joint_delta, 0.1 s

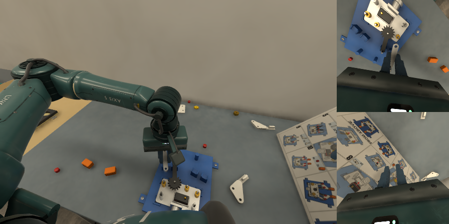R joints 95 69 -86 106 -86 98 -114, 428 -350 170, 0 -1 -100, 48 88 -1, 18. L joints 92 37 -94 127 -91 87 -69, 329 102 104, -1 1 -100, -37 93 1, 13. Torso joints 350. Base. Head 17 40. Camera 110 25 487, 73 22 -64, 29 -96 0

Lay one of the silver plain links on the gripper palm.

R503500502499502503500500 L504388509456508500402487 T497 B500500500 E499500
